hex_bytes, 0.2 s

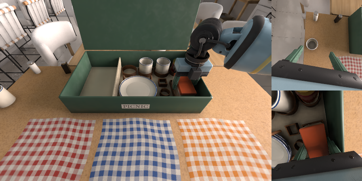R 196 340 330, 0 100 1, 100 0 0, 60. L -533 208 244, 10 88 46, 98 -2 -18, 88. Base. Head 0 48. Camera 391, 0 74 67, 100 0 0

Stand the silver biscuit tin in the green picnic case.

8028008298008008008C1800800800800800800323800800800800800
